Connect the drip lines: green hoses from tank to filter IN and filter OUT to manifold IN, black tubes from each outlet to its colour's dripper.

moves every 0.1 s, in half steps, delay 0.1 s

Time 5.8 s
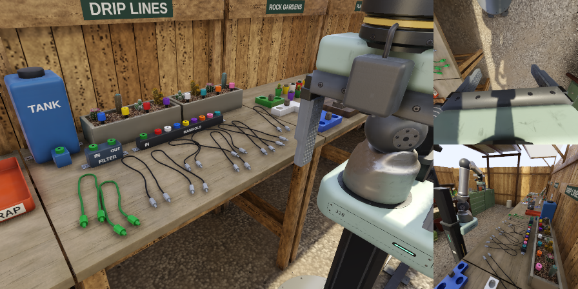C529 R537539302500600500566500425110e581468381

hold
R500504500
R500514500e500514500
R500528500e500530500
R500540500e500540500
R500548500e497542499
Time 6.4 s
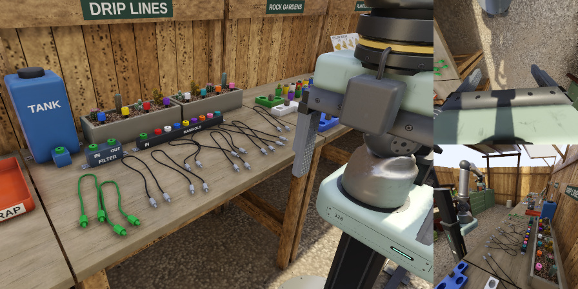C529 R537544302500600500566500425110e580471381

R500552500e497542499
R500546500e500540500
R500540500e500540500
R500538500e500540500
R500538500e500540500
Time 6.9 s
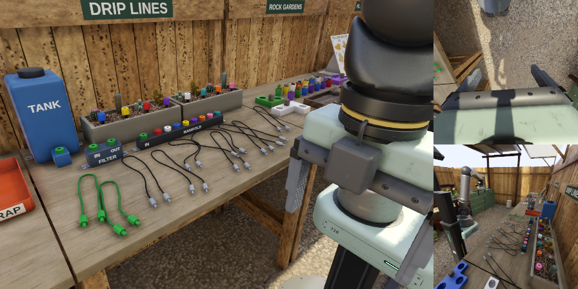C529 R537557302500600500566500425110e580483381

R500538500e502540499
R500540500e502540499
R500540500e500540500
R500538500e500540500
R500536500e500540500
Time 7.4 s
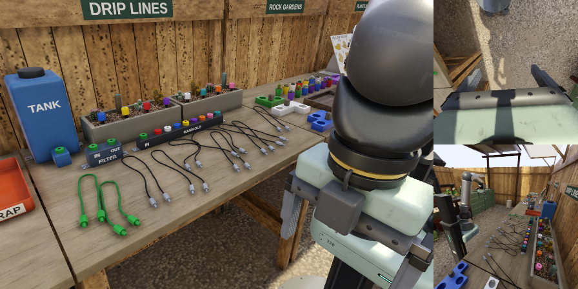C529 R537568302500600500566500425110e580494381

R500530500e503540501
R500520500e503532501
hold
R500500500
hold
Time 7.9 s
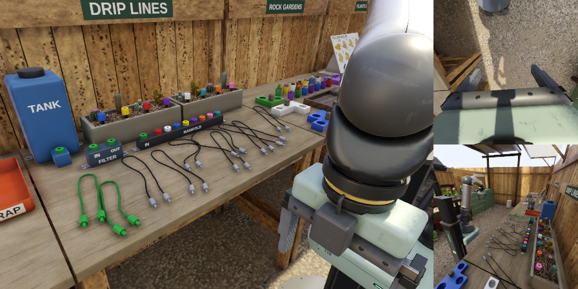C529 R537573302500600500566500425110e581503381

hold
R481510515499506498460
R459518529497512495460
R433526547495520489460
R417532560493530485460
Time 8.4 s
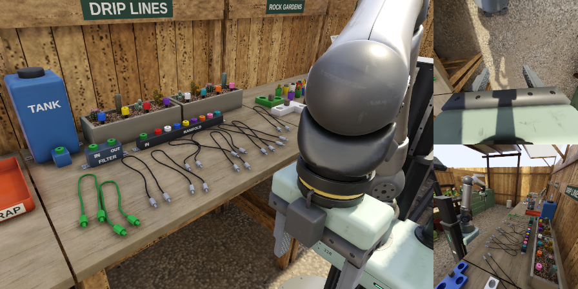C529 R531575307503600498561497421070e579503382

R405536567492538484500
R404536568492540484500e433522536
R402538570495542484500e429528538
R403538571495542484500e433532536
R404536568496542486500e435534532
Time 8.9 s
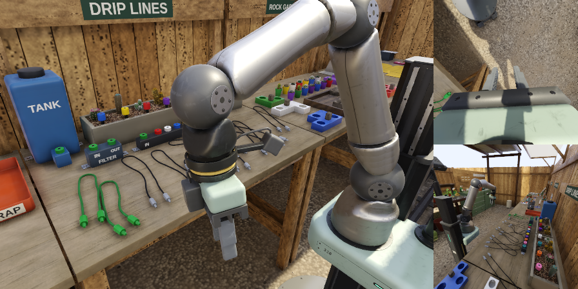C529 R505585325516598488527484405034e564508390

R404536568496542486500e435538532
R405538567499542487500e435542527
R404538568500540486500e435548525
R404538568501540487500e433554521
R404538568503540486500e433560517
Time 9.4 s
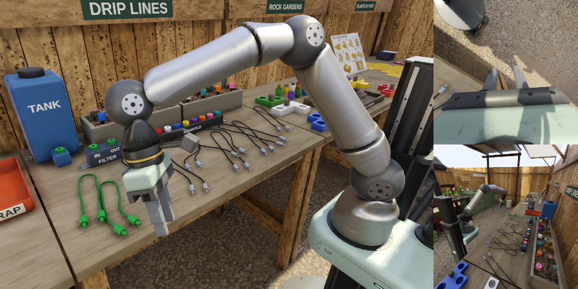C529 R478595344523595478486481403034e545519398

R404536568503540486500e431568511
R404538568505538485500e431576506
R406538569505536485500e429588500
R410536564506532487500e431596492
R428528551504522491500e443588489
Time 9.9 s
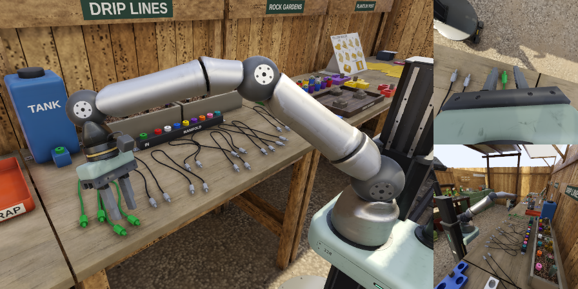C529 R452606364528592473450490414034e525540401

R450518534501514494500
R475510516
hold
R500498500501500502500
hold
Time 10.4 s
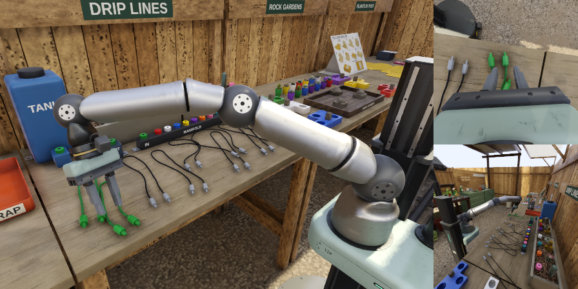C529 R443609370529591471442493419034e516555398

R502502499500500500492
R509516492496500493500
R518530484491498487500
R521540482487498480500
R521540484484500479500
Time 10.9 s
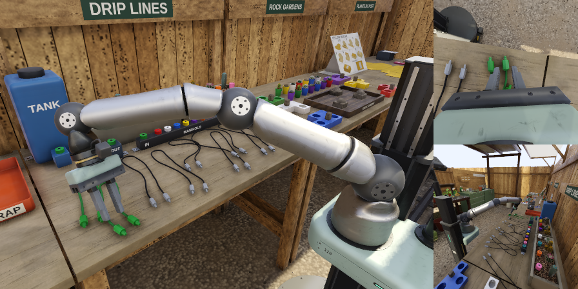C529 R446613368535588468442493419026e515557399

R511540488489500486500
R506534494
R501520497
R500506500
hold
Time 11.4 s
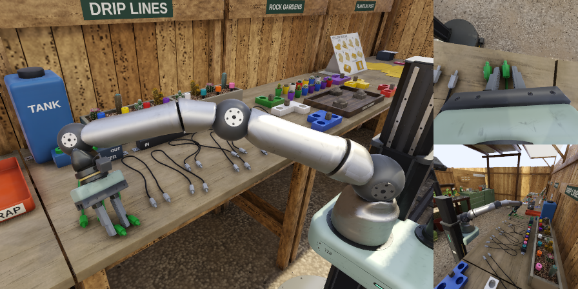C529 R448622366542582462441493419026e512564400

R500500500500500500474
hold
hold
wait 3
R501478502501500502500
R505454504505500504500
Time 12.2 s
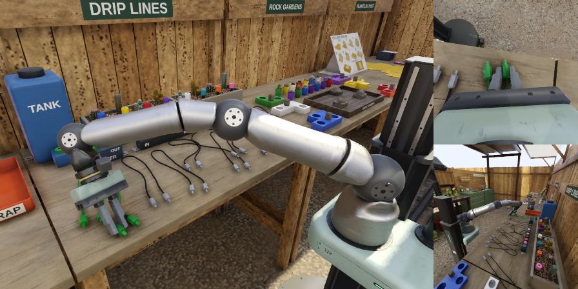C529 R448621366542582462441493419016e512564400

R507440507513504513500
R505436508520506520500
R501434516531508530500
R493440523540508536500e562402489
R488448534541508538500
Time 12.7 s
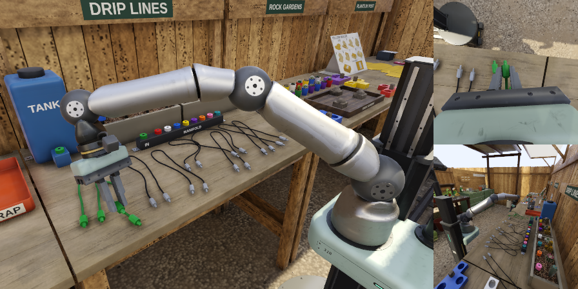C529 R449605369524595478438497421016e521545399

R479458544540510541500
R471472552540510541500
R467482556542510540500
R464492559542510540500
R464494559543510541500
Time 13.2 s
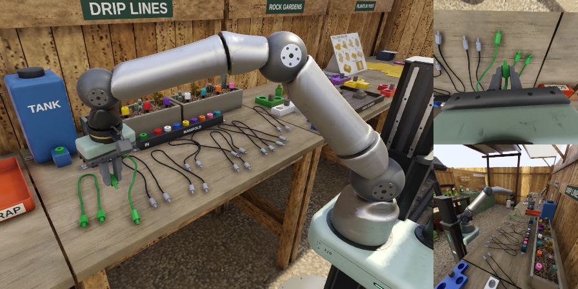C529 R442596382486598516431502427016e536526394

R464496559542510540500
R463496557542510540500
R463498557542510540500e504498465
R463498557539510539500
R464498559532508532500
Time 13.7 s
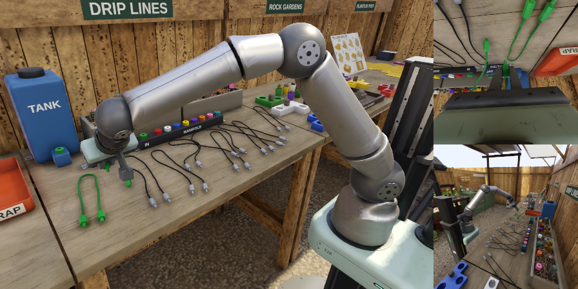C529 R432595398457573553424502435016e541522384

R463498557524506523500
R461498565513504513500
R455498571
R445498589
R436500600e455546552
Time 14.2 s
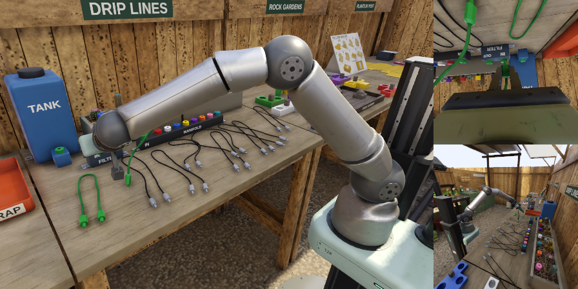C529 R420594416450558564421500439016e535527382

R433506600e452556554
R437514587e454562546
R453516561503498501500e464554533
R470514535
R485506514
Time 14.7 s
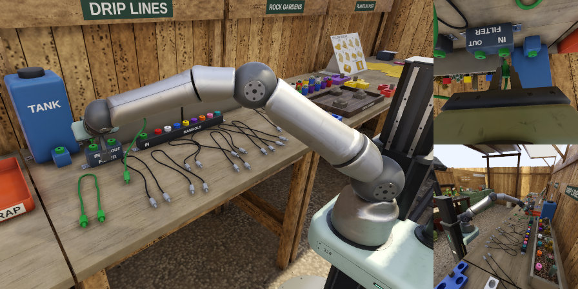C529 R405597438449557565421500438016e523542395

hold
R500500500
hold
hold
hold
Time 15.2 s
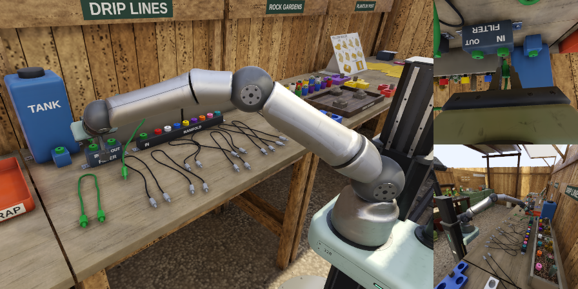C529 R404598440449557565422500438016e522544396

hold
hold
hold
hold
hold
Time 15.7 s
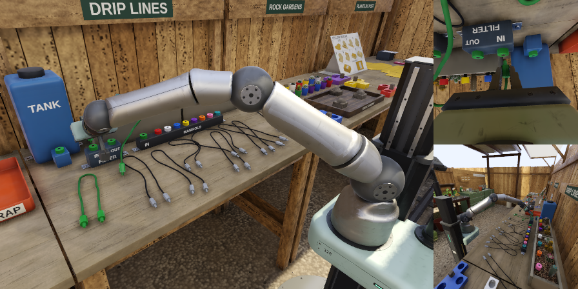C529 R404598440449557565422500438016e522544396

R501504502
R500508504
R502512506
R500512504
R501512502501500502500
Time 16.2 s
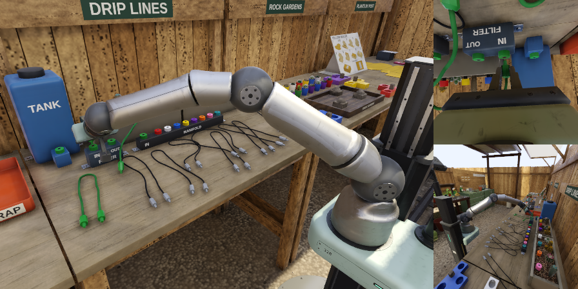C529 R404600440449557565422500438016e522544396

R500514500
R502526499497500499500
R503540501495500496500
R503548501494500494500
R503556501493500493500
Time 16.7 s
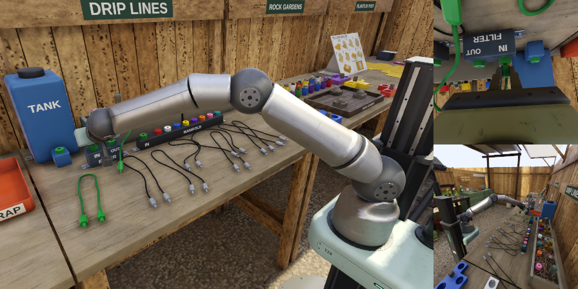C529 R404604441448557564422499438016e521545396

R503550501
hold
hold
R503546501
R500524500496502493500
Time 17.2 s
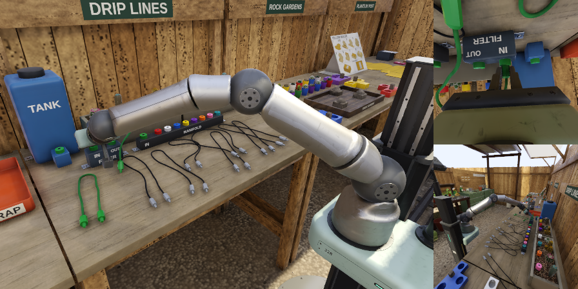C529 R404604440448556564422499438016e521545395

R500500500501502497500
R500494500
hold
hold
R500494500501500502516
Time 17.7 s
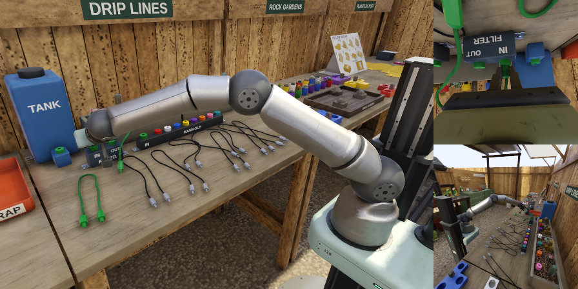C529 R404604440449557564421500438016e521546395

hold
hold
hold
R508494490
R520480475
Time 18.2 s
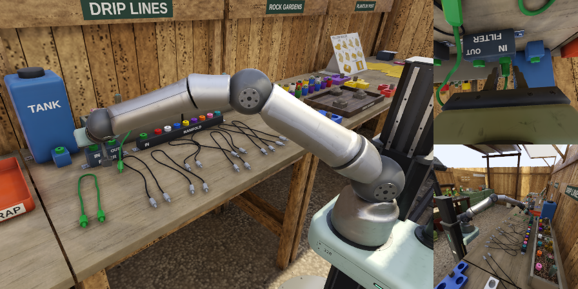C529 R404603440449556565421499438032e521545395

R538468459494498502500
R555470453483494504503e558424501
R571486459470490505500
R583510471458486508500
R590528478453484508500
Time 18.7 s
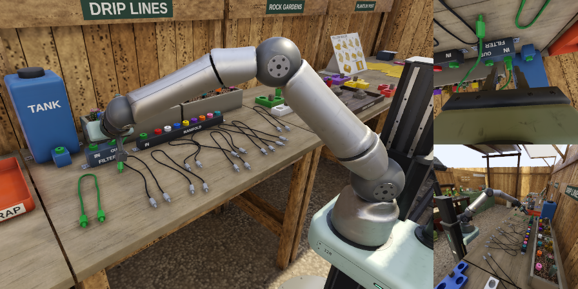C529 R418597430443564552425486435035e533529394

R591538482458486508500
R569544489470490505500
R536548496483494504500
R511540502
R502520503
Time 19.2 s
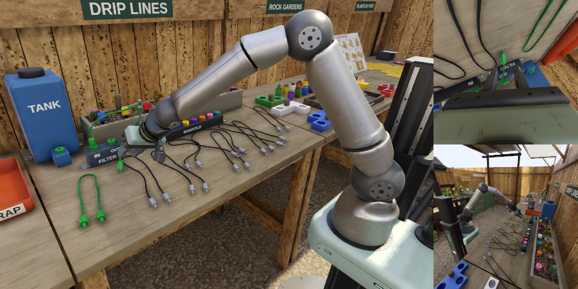C529 R435608427435571527433464435035e549517400

R501504502499500498500
hold
hold
hold
R487516506497500499491
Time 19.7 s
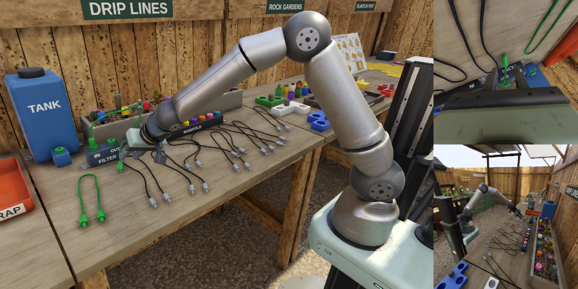C529 R436609427436572527433464435035e548517401

R476530511493502500500
R467540516493502500500
R466538514493500500500
R471532514496500500500
R481520512
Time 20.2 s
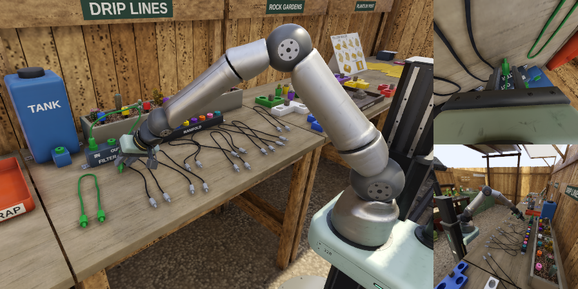C529 R428618430436573523432461438026e541524406

R489508502
R497502502
hold
R500500500500500500474
hold
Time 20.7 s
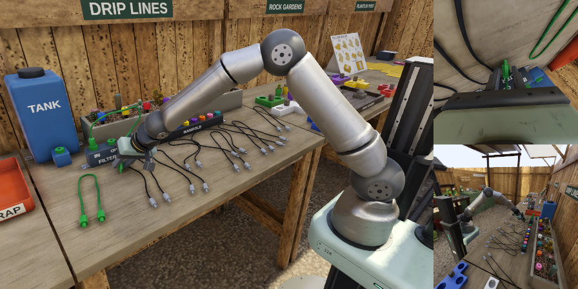C529 R426620431436573523432460438026e539526407

hold
hold
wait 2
R502480496
R496456490503500501500e518484505
R471434481514498503500e505490485
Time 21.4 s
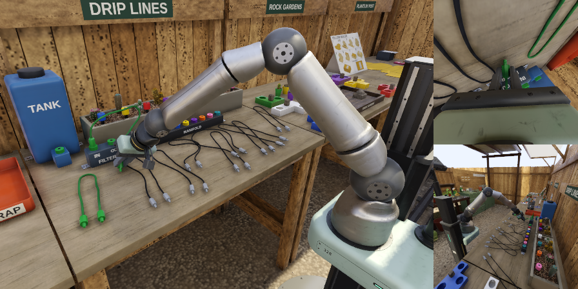C529 R427616431436573523432460438016e540526407

R442428473523498507500e484504460
R422428467534498509500
R411432471544498513500
R399444486549498514500
R393458507549496514500
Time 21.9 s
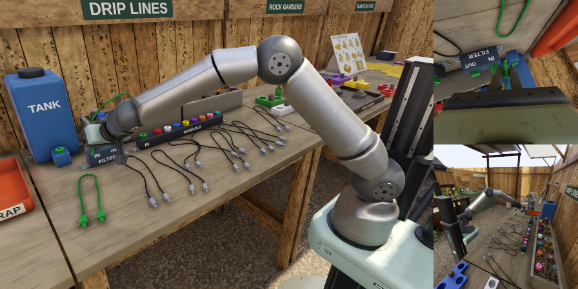C529 R408598424430558541436475427016e534528396

R396482533546496513500
R402504555544496513500e427610497
R413522560533498510500
R425530557520498506500
R446528539511498502500
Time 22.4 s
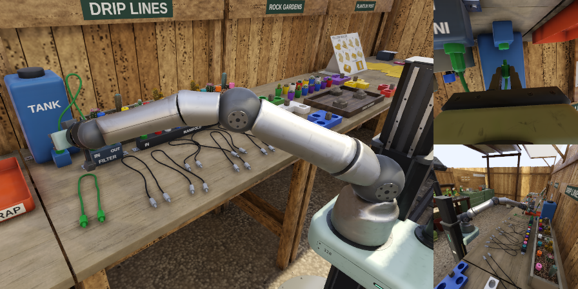C529 R382597435425534557439498421016e515554391

R469524527
R487510513
hold
hold
hold
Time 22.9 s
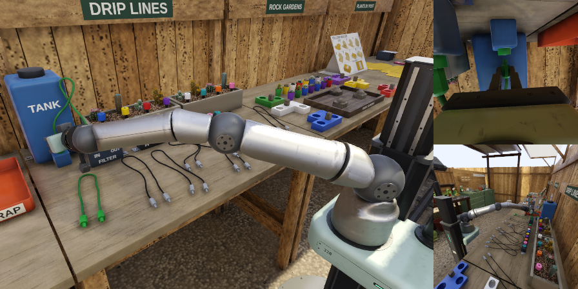C529 R376601440424531557440500420016e510571396

R502506499
R503510498499500498500
R502512496
R502516499499500498500
R500532500498500497500
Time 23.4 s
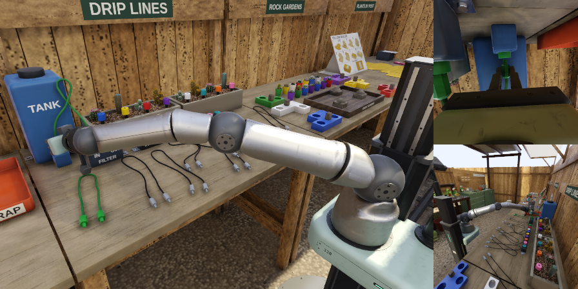C529 R376603439424532557440500420016e510571396

R501544502497500495500
R504560500496500493500
R506566498495500489500
R506558498
hold
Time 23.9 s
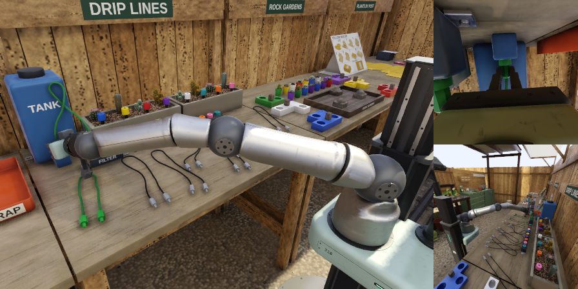C529 R376606439424532557440500420016e509573396

hold
R504528500496500493500
R503502501498500497500
R502496499501502497500
hold
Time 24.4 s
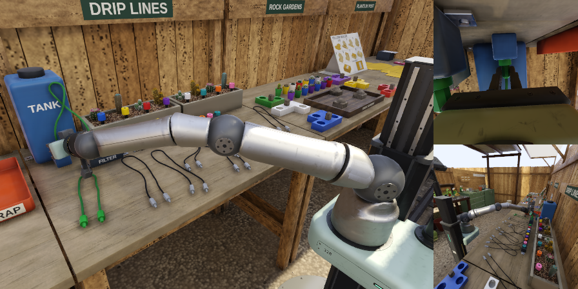C529 R376606439424532557440500420016e509572395

R502496499500500500500
hold
hold
R502496499500500500516
hold
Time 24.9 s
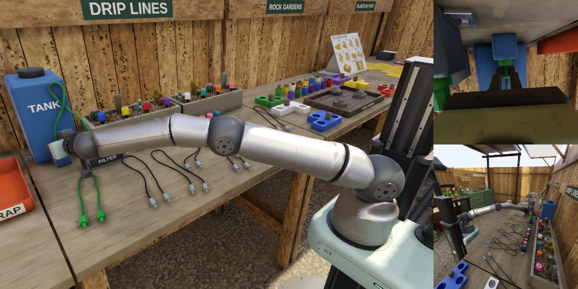C529 R376606439424532557440501420019e509573395

R503498501
hold
R503498498
R516492485
R535484473497500499503
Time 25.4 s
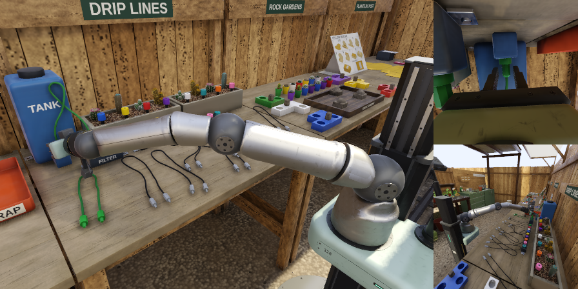C529 R377605439424532557440500420032e510571395

R550478463491502494500
R558478461483504487500e539410494
R560478457473506479500e541420524
R559478455463508471500
R559484451455508467500
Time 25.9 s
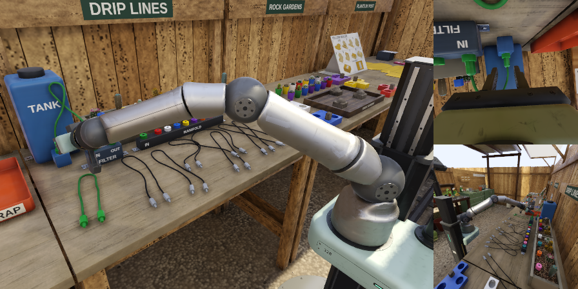C529 R392599428431549553437495423035e518549392

R557492447451508465500
R554500444451508465500
R553508442451508465500
R551514442449508464500
R549520443449508464500
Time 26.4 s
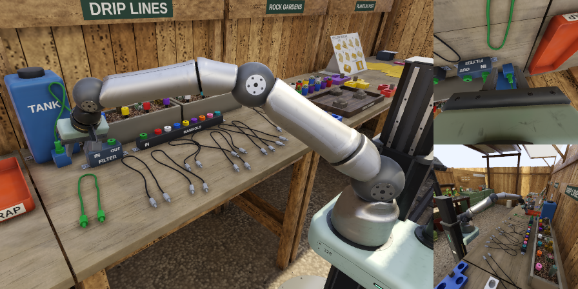C529 R407598413456586527427484433035e523543401

R548522441451508465500
R548522441451508465500
R548522441450508466500
R548522441450508466500
R548522441454508468500
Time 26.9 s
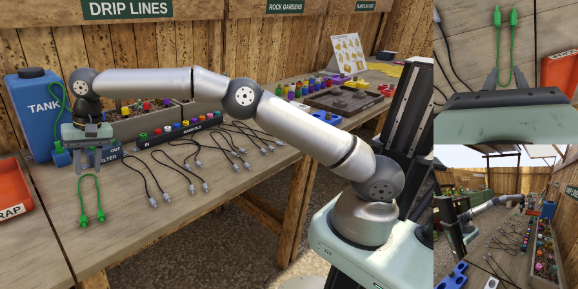C529 R420604397487598487417482447035e518552405

R547522444459506469500
R543518449469504477500e502508529
R534516457480502487500e512490530
R521508477490502495500
hold
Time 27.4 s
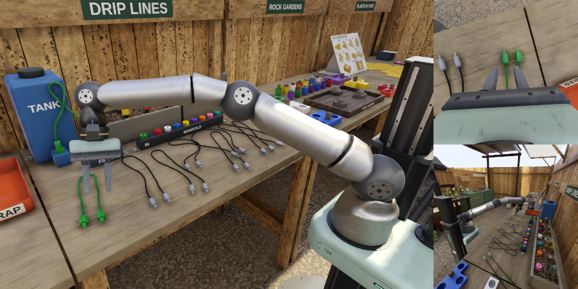C529 R431609383505591460411486456035e518556411

R500500500499500498500
hold
hold
R504514488493498497491
R507530477484496494500
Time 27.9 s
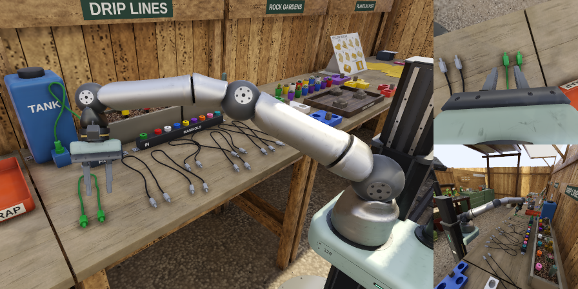C529 R431609383506591458411486456035e518556411

R507542474478494488500
R505542478478494488500
R501542483484496494500
R501532490493498497500
R500520496
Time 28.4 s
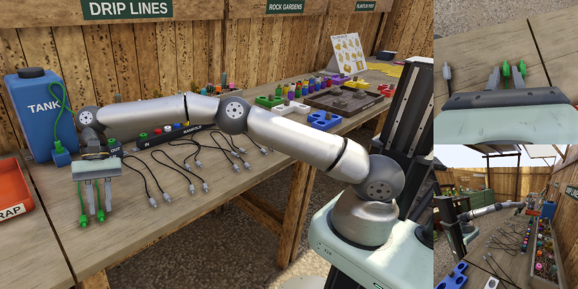C529 R433620377515582445412486455026e514567412

hold
hold
R500502500500500500474
hold
hold
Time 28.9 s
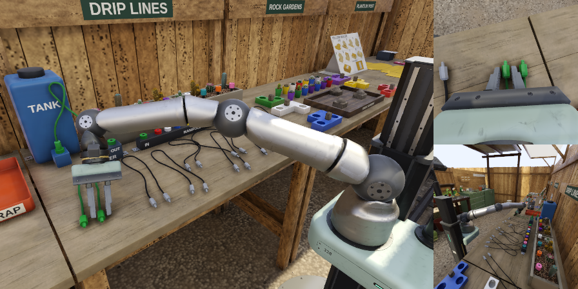C529 R433621377516582445412486454017e514568412

hold
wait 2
R507482507501500502500
R516462514502500503500
R522448519511496510500
R523446521520492516500
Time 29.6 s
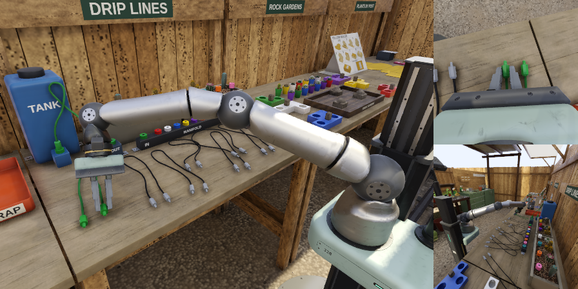C529 R435616379514583446413485454016e516563414

R525442524528488525500
R524444530537486531500e564398504
R522450538543484530500
R519456545544484529500
R514464552548484527500
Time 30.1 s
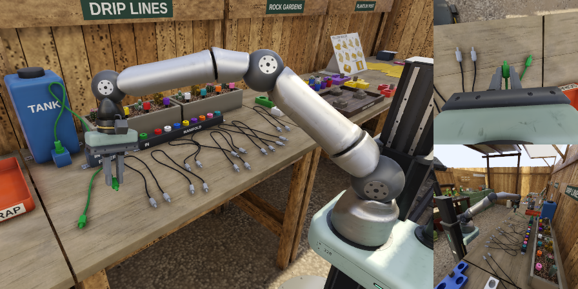C529 R441602387497597476424482437016e531538415

R512474559549484525500
R506486562549486525500
R504492566548488527500
R502498567544488531500e551454479
R501500568540488536500e552458481
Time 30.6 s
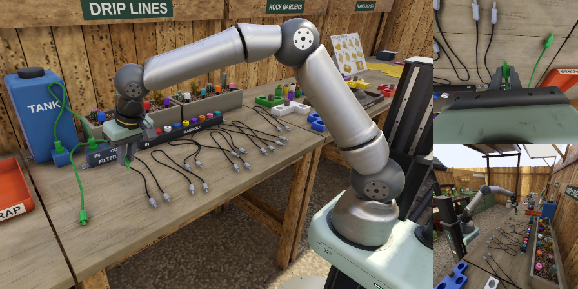C529 R443597404472594519437496423016e545521408

R501498568535484540500e553460478
R500498564530480540500e549466476
R502500551521480534500e538476481
R500500538514482526500e525484479
R499498536512484523500e514488477
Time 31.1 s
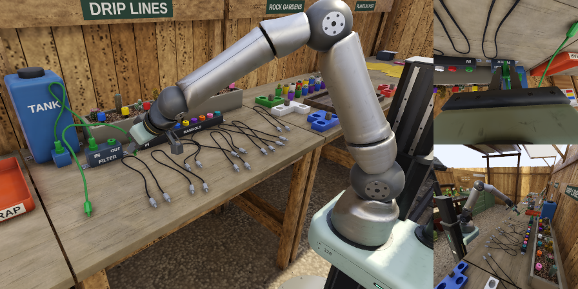C529 R444597421439571534451499413016e558512403

R500498538510486520500e510492482
R502500544508488516500e507498507
R502502551506488513500e508504542
R502500567505492508500e508508561
R500498583e507512560
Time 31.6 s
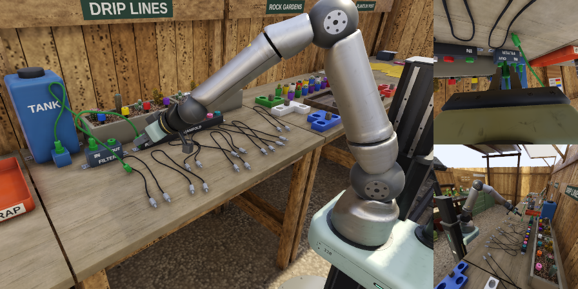C529 R444597433425558531462500408016e561510403

R498500601e502516558
R495504615e498522563
R484510610e486530564
R471516596498500501500e473536555
R469518567
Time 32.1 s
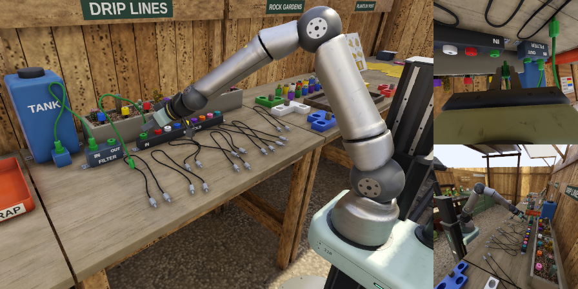C529 R442599461424557531463500407016e561516420

R475514539
R486506516
hold
R500498500
hold
